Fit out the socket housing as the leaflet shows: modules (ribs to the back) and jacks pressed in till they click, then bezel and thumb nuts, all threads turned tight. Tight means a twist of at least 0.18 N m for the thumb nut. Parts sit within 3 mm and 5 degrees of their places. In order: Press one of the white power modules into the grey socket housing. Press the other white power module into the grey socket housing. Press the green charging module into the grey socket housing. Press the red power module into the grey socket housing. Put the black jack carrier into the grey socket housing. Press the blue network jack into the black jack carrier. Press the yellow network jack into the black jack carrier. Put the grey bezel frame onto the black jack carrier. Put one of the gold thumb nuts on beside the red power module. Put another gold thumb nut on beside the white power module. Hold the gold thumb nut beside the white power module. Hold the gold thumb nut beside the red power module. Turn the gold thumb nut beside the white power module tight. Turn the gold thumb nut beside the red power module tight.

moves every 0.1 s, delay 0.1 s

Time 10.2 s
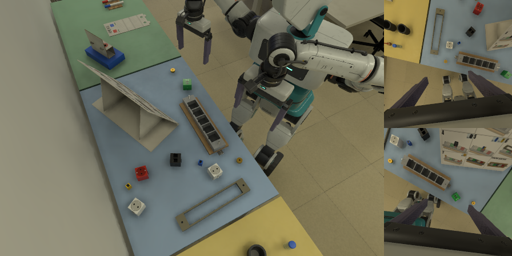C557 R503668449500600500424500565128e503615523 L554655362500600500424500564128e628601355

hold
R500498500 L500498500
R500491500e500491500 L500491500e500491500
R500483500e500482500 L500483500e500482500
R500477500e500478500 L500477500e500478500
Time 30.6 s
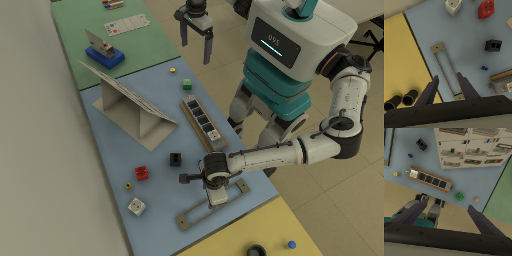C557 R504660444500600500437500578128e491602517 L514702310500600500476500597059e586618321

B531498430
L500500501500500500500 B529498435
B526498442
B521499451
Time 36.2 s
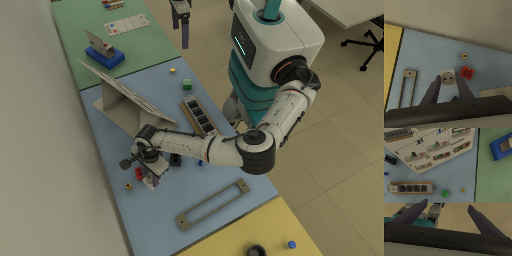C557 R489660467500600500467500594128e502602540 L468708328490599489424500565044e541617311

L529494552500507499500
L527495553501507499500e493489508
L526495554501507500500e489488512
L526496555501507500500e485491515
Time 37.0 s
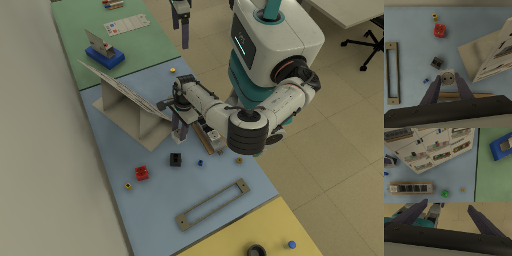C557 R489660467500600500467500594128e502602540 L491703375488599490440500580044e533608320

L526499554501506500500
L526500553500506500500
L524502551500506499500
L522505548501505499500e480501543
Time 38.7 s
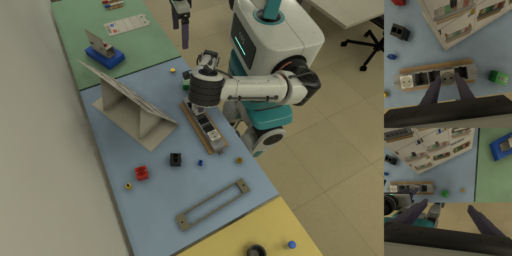C557 R489660467500600500467500594128e502602540 L510714415487599493453500588044e512612353

L501505500
L501505500
L500505500
L500505500
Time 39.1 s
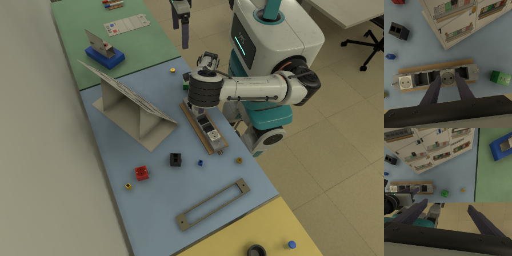C557 R489660467500600500467500594128e502602540 L510716415487599493453500588044e512614354

L500505500
L500505500
L500506500
L500507500
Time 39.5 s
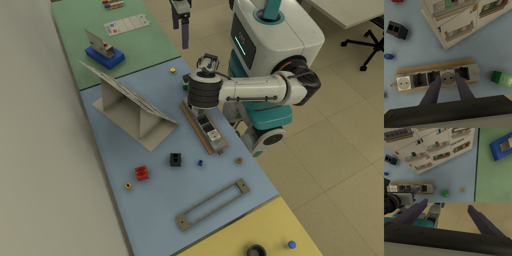C557 R489660467500600500467500594128e502602540 L510718415487599493453500588044e511615354

L500507500
L500506500
L500507500
L500509500
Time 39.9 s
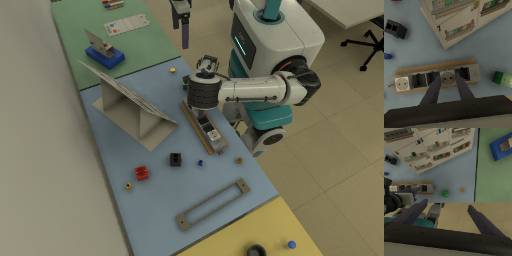C557 R489660467500600500467500594128e502602540 L510720415487599493453500588044e511616354

L500510500
L500510500e499503504
L500510500
L500509500
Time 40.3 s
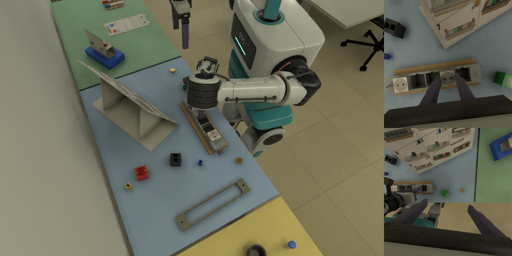C557 R489660467500600500467500594128e502602540 L510722415487599493453500588044e511617355

L500511500
hold
L499500500
hold
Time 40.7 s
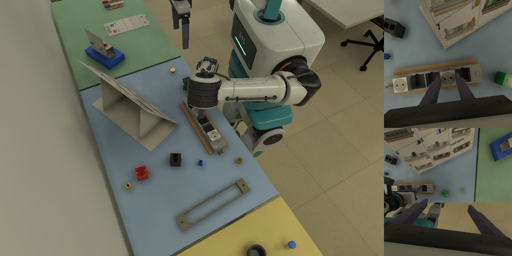C557 R490660467500600500467500594128e502602540 L510722415487599493453500588044e511617355

hold
hold
hold
hold
R500500500500500500460 L499500500500500501523
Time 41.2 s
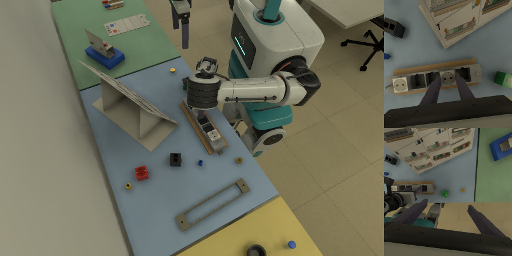C557 R489660467500600500467500594128e502602540 L510722415487599493453500588044e511617355

R500500500500500500460
R500500500500500500460
R500501500500500500460
R500501500500500500471
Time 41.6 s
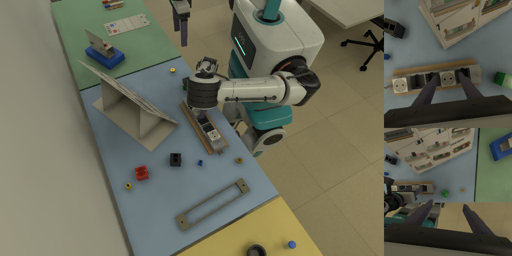C557 R489660467500600500467500594088e502602540 L509722415487599493453500588067e511617355

hold
hold
hold
R500503500 L501498500
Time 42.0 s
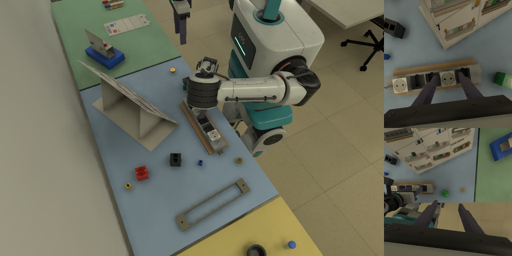C557 R489660467500600500467500594067e502602540 L509722415486599493453500588067e511617355

R501510499500501500500 L501491500
R503521499500503500500 L500482500
R506537498500506500500 L499472498500499499500
R507549496500508500500e493513500 L497466491500496499500
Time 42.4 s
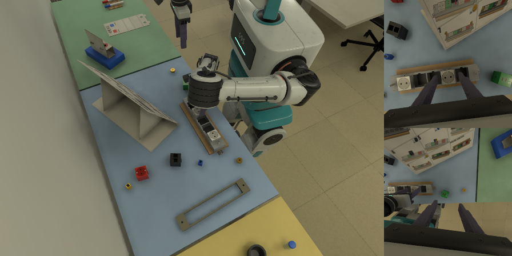C557 R490667466500600500470500595067e501604541 L510716414487599493453500588067e511614354

R507556495500508500500e490514496 L492466477500490499500
R508558495500508500500e488517495 L488469463500485499500
R508559496500508501500e486519492 L484474454501481499500
R506558497499508501500e487521492 L482481451502480498500
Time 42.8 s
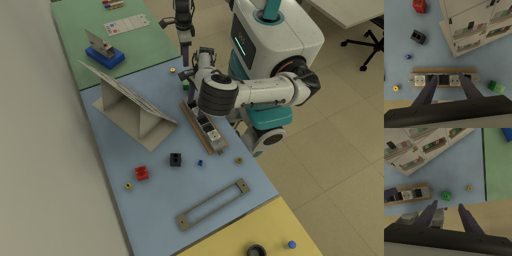C557 R494692465501600501483499598067e497611539 L506702402489599492438500579067e518606342

R505554497499508500500e487522492 L479490449502482497500
R503546498500507500500e487520489 L476494450503483497500
R501533499500504501500 L474492451503482498500
R501520500 L473491452502481498500
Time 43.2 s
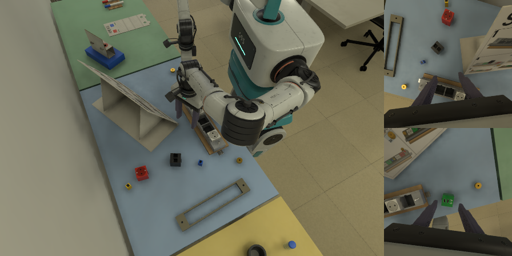C557 R496714464501600501493499600067e490620534 L496697380495600495419499558067e532606323

R500510500 L471491453501480499500
R499504500 L468495455501478499500e510503491
L464502457501476499500e502504497
L461510461501476500500
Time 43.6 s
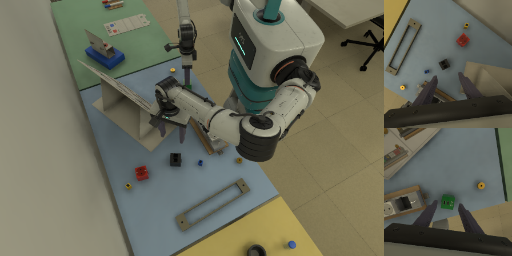C557 R496719464500600500494500600067e489623533 L483694359499600497404500529067e539608315

R500500500 L460520467501476501500
L459528473501477501500
L458532477500477501500
L461533481500479501500e475522520
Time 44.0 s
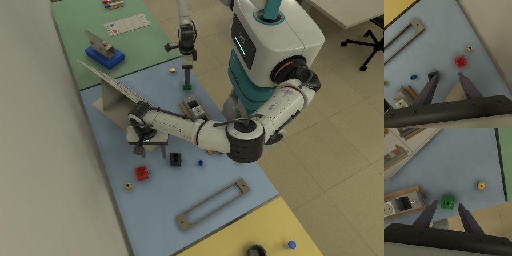C557 R496718464500600500494500600067e489623533 L466703345500600499400500493067e534615317

L467531487500483501500
L475526492500487502500
L486518496500493502500
L493511499
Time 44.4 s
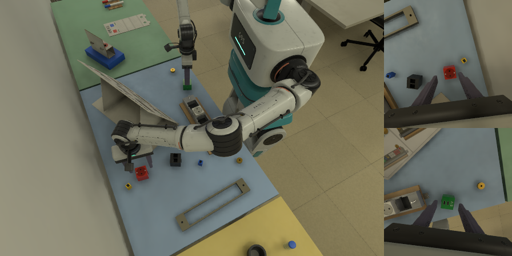C557 R496718464500600500494500600067e489623533 L453715339500600500405500469067e524625325

L497507501499500501500
L499504501
hold
L500500500500500500500
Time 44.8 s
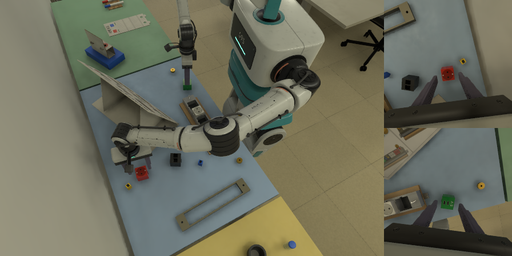C557 R496718464500600500494500600067e489623533 L452718339499600499405499468067e523627326

L500500500
hold
R500502500
R500507500
R500512500
R500516500
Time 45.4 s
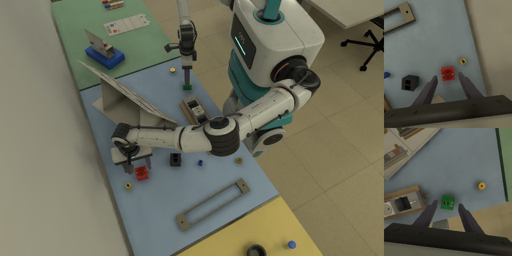C557 R496720464500600500494500600067e489623533 L452718339500600500405499468067e523627326

R500516500
R500511500
R500505500
hold
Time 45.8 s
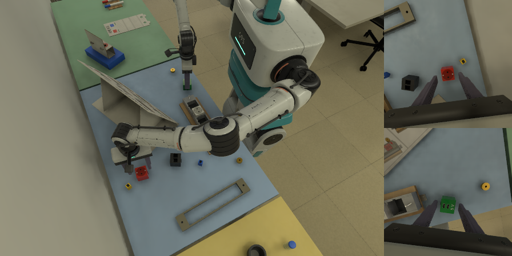C557 R496726464500600500494500600067e488627531 L452718339500600500405499468067e523627326

hold
R500500500500500499460
R500500500500500499460
R500500500500500500460
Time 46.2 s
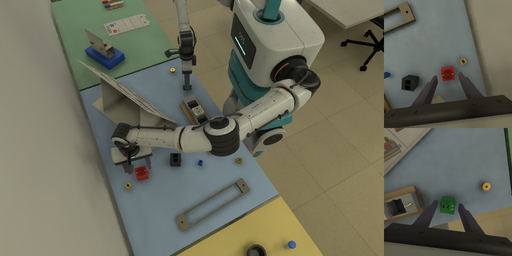C557 R496726463501600500494500600067e488627531 L452718339500600500405499468067e523627326

hold
hold
R500500500500500500460
R500500500500500500490
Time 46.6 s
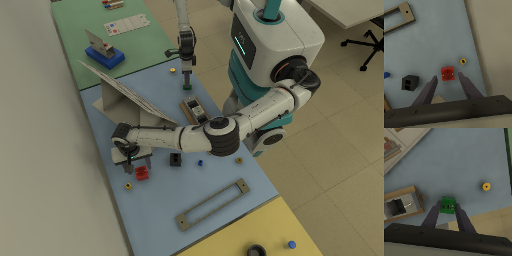C557 R496726463500600500494500600044e488627531 L452718339500600500405499468067e523627326

R500494500500500500490
R500486499500500500490
R501473495500507500500
R503461489500516500500e500479496
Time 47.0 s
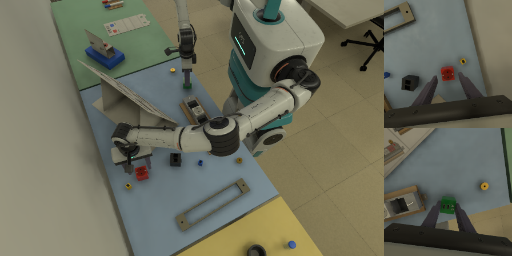C557 R496722463500600500495500600044e488626532 L452718339500600500405499468067e523627326

R507458478500521500500e493475484
R510460466500523500500e486477468
R515469455500523499500e481479453
R518480449500524499500e481482441
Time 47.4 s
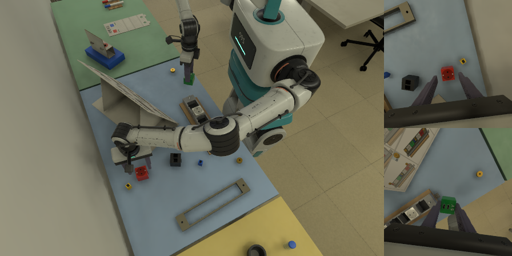C557 R499704452500600500527500596044e485616524 L452718339500600500405499468067e523627326

R519490446499524499500
R520496444499523500500
R520500444499522500500
R520503443499521500500
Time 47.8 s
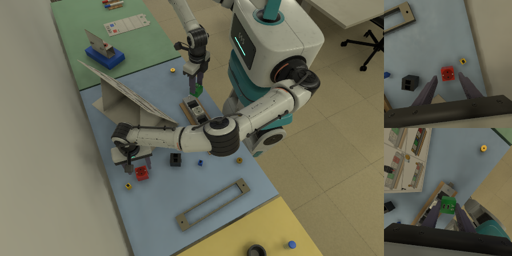C557 R508700428500600501559499581044e479610496 L452718339500600499405499468067e523628326

R520505444498520500500e505502440
R520506445498520500500e510503443
R518509449499518500500e512507449
R515511455499516500500e513510456
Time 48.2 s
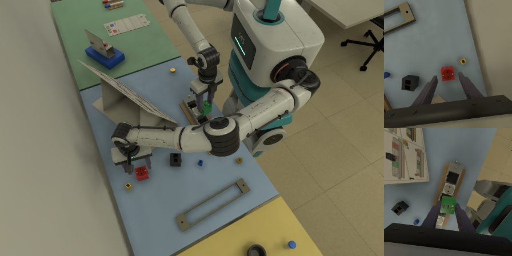C557 R518702404500600501581499559044e481611468 L452718339500600500405499468067e523628326

R510514470498511500500e509510472
R504517486498505500500e504510486
R500519495499502500500
R499519498
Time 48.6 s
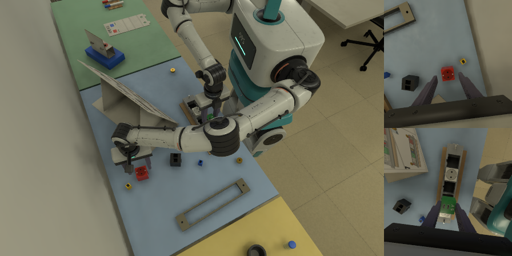C557 R522709393500600500588500547044e486615454 L452718339500600500405499468067e523627326

R499514499
R500507500
hold
hold
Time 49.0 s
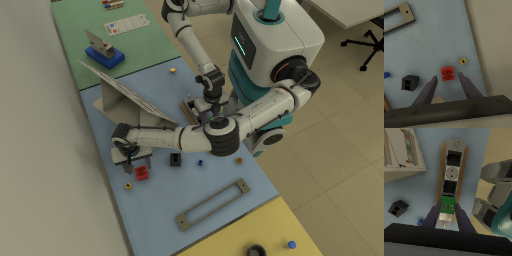C557 R522714393500600500588500547044e486619453 L452718339500600500405499468067e523627326

hold
R499500501
R498502501
R498504501
R499505500
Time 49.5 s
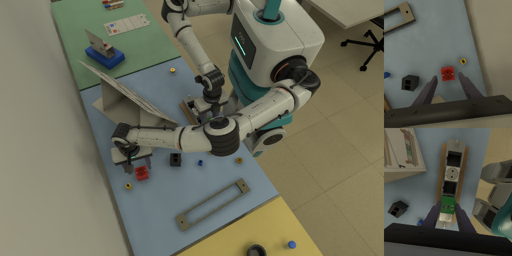C557 R522714393500600500588500547044e486619453 L452718339500600500405499468067e523627326

R500505500
R501505500
R501505500
R500505500
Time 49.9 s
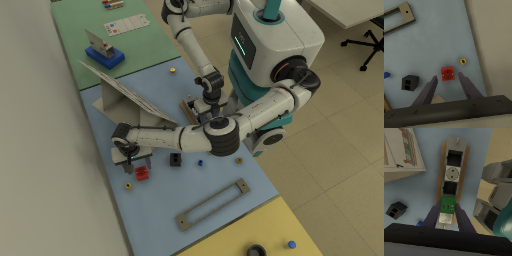C557 R522717393500600500588500547044e486620453 L452718339500600500405499468067e523627326

R500505500
R500505500
R500505500
R500506500
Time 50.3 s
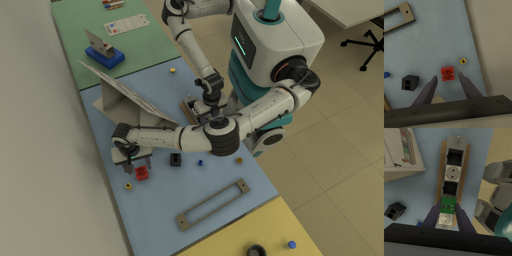C557 R522719393500600500588500547044e486621452 L452718339500600500405499468067e523627326

R500507500
R500507500
R500507500
R500508500
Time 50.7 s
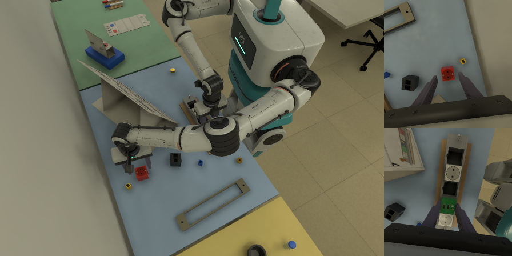C557 R522720393500600500588500547044e486622452 L452718339499600500405499468067e523627326

R500510500
R500512500
R500511500
R500510500 L500500500
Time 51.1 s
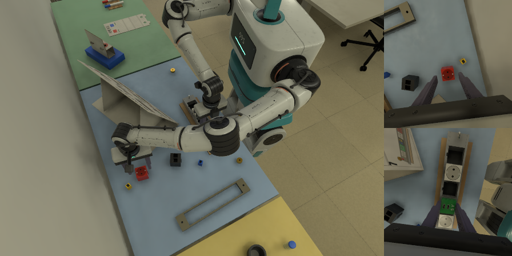C557 R522722393500600500588500547044e486624452 L452718339499600500405499468067e523627326

R500511500
hold
R500500500
hold
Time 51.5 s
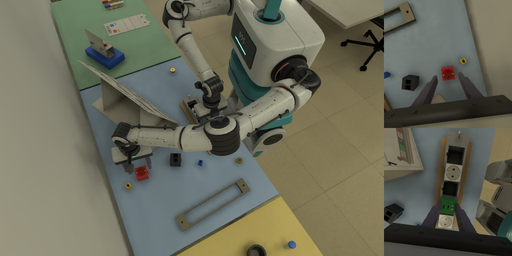C557 R522722393500600500588500547044e486624451 L452718339499600499405499468067e523627326

hold
hold
hold
hold
R500501500500500500515 L500506500500501500500
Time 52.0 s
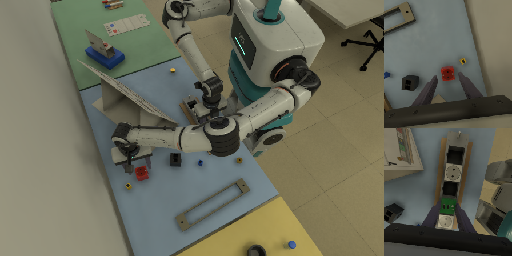C557 R522722393500600500588500547044e486624452 L452718339500600500405499468067e523627326

L500513500
L500518500
L500519500
L500514500
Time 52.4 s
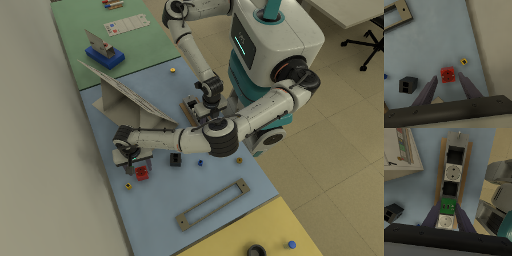C557 R522722393500600500588500547044e486624452 L452722339500600500405500469067e522630327

L500508500500501500500
hold
hold
hold
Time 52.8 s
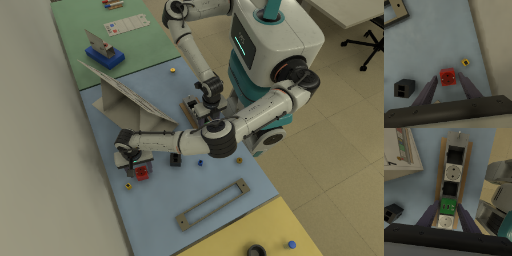C557 R522723393500600500588500547059e486624452 L452727339500600500405500470067e522633328

L500500500500500500460
L500500500500500500460
L500500500500500500460
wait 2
L500500500500500500460
L500500500500500500490
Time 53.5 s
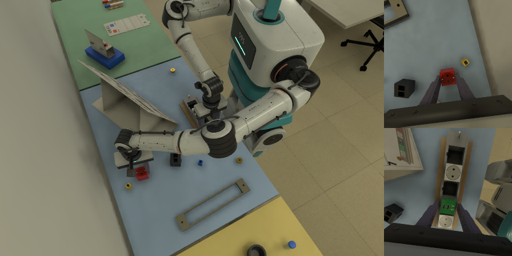C557 R522723393500600500588500547059e486624452 L452726339500600500405500470044e522633328

L500500500500500500490
R500495500 L500496500500500500490
R500488500 L501489500
R500482500 L506478499500506500500
R500477501 L515467497500516499500e515477483
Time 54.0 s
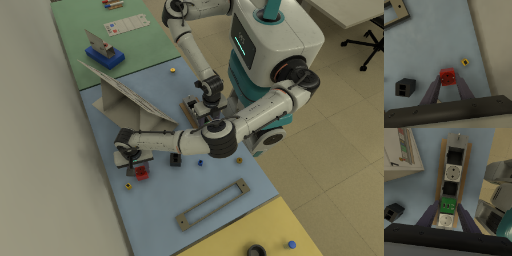C557 R522720393500600500588500547059e486622452 L452724339500600500405500470044e522631327

R497478508500497500500 L524465497501524499500e520474478
R492485520500494500500 L530472500501529499500
R485492533500490500500 L532481504500532499500
R480496546500486500500 L532487510500532499500
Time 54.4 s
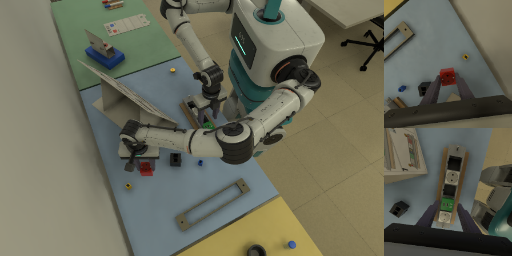C557 R520711397500600499586500551059e484617458 L462711338499600500400499503044e531622318

R477498553500484500500 L532491516500532499500
R477499555501484500500 L533495521500533499500e515492490
R477500555501484500500 L532498525500533499500e510493494
R476501555501484500500 L529498527500532499500e507496496
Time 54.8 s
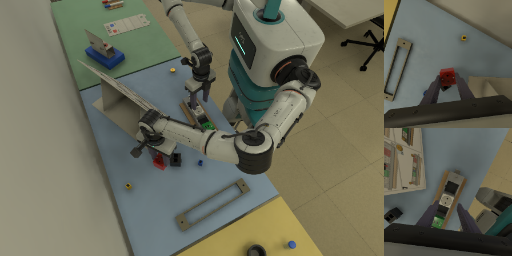C557 R510710419500600499572501569059e478614481 L476707345499600500414500551044e540618311

R476502556501483500500 L526498529501532499500e503496499
R476502556501483500500 L521497532501532499500e497497503
R476502555501484500500 L517496537500532499500e490496508
R475503556501483501500 L515496541500532500500
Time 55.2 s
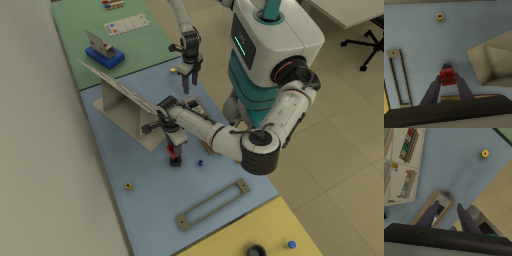C557 R499710443501600498552501585059e481614511 L487705358500600500449500586044e541616311

R475503556501483501500e531504557 L514496544500532500500
R476503555501483500500e536514556 L513496547501532499500
R476504555502482500500e538520551 L512496548501533499500
R476506557502481501500e541522544 L512497548500532500500
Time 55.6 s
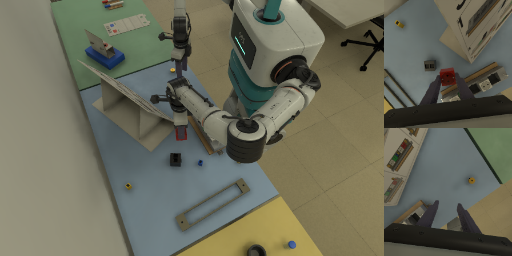C557 R488711467501600498528502596059e494618538 L493704377500600500496500600044e533614318

R476505555501482501500e541520536 L513497548500532500500
R477504552501484501500 L512498549501532500500
R481503542502487500500 L511499549501532500500
R486502528502491500500 L511500549501532500500
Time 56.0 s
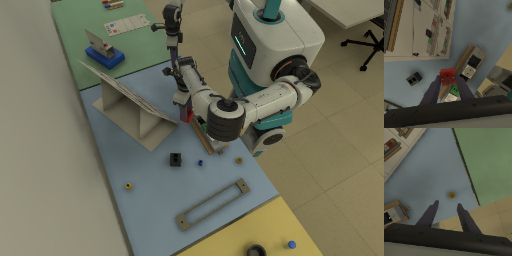C557 R478714490500600498502502600059e512626555 L498702399500600500545500589044e522613331

R492501516501495501500 L511502548501531500500
R497500507 L511505545501529500500e484504540
L509509536501523500500
L504515521501513501500
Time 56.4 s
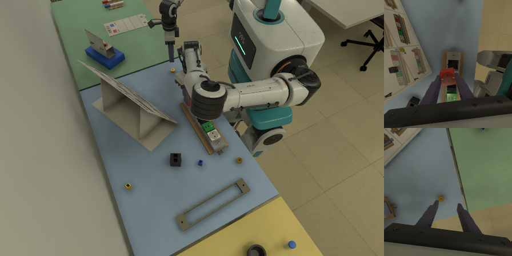C557 R474714498500600499492501600059e517628558 L503703420501600500581499558044e513615349

L502519509501506500500
L501520502500502500500
L500515500
L500509500
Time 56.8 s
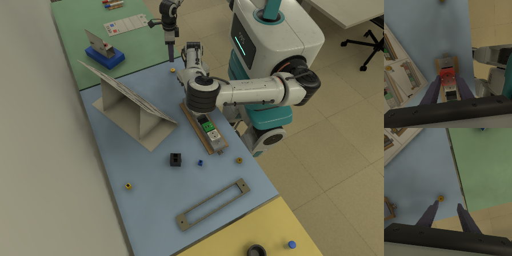C557 R474714498500600500493500600059e517628558 L504711426501600500588499547044e510620355

L500504500
hold
hold
hold
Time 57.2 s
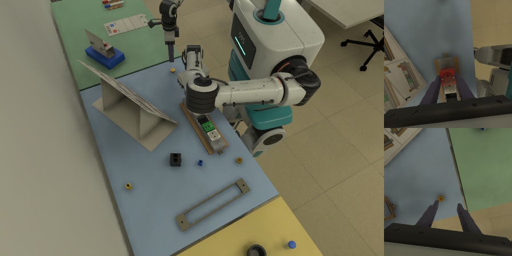C557 R474714498500600500493500600059e517628558 L504714426500600500588500547044e510622355

hold
L500502499
L500504498500501500500
L500505499
L500505500
L500505500
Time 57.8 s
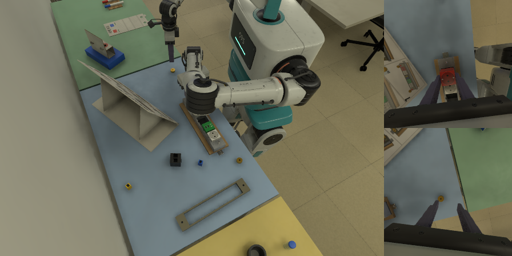C557 R474714498500600500493500600059e517628558 L504715426500600500589500547044e510623355

L500505500
L500505500
L500506500
L500506500
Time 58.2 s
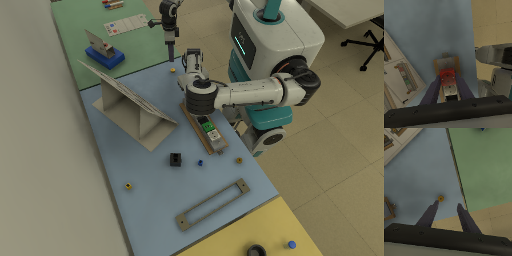C557 R474714498500600500493500600059e517628558 L504717426500600500588499547044e510624355

L500505500
L500506500
L500508500
L500507500
